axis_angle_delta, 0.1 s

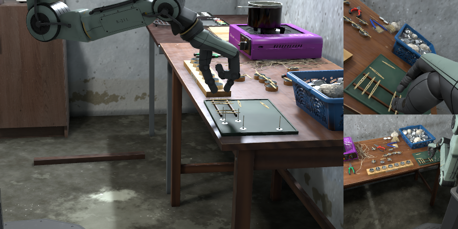R 551 -185 78, 8 0 -100, 99 -9 8, 5, tips 19 39 148, 21 73 150, 8 53 90, -13 49 79. Camera 128 -1586 480, 19 93 -31, 98 -20 1

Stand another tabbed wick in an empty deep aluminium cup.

position: -0.5 -3.7 0.0; rotation: -0.40 0.58 -0.71 0.7; gripper: 0.5; thumb: 0.0 0.0 0.0; index: 0.0 0.0 0.0; middle: 0.0 0.0 0.0; ring: 0.0 0.0 0.0
